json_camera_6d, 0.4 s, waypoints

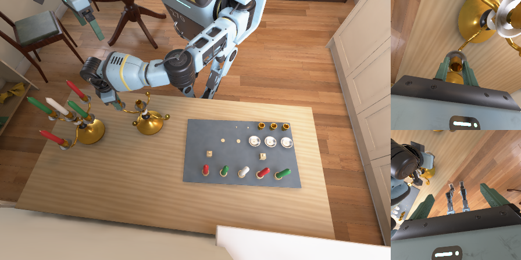R -381 -371 658, 3 42 91, -72 -62 31, 110. L -353 -121 825, 3 42 91, 27 87 -41, 32. Base. Camera 837, -3 -42 -91
{"right": {"position": [-0.381, -0.371, 0.658], "rotation": [-0.693, 0.661, -0.288, -0.721, -0.621, 0.309], "gripper": 0.110}, "left": {"position": [-0.353, -0.121, 0.825], "rotation": [0.962, -0.258, 0.092, 0.273, 0.869, -0.412], "gripper": 0.032}, "base": [0.000, 0.000, 0.000]}

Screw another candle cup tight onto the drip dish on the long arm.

{"right": {"position": [-0.381, -0.371, 0.659], "rotation": [-0.692, 0.662, -0.287, -0.721, -0.621, 0.307], "gripper": 0.110}, "left": {"position": [-0.354, -0.121, 0.826], "rotation": [0.407, -0.831, 0.380, 0.913, 0.357, -0.196], "gripper": 0.043}, "base": [0.000, 0.000, 0.000]}
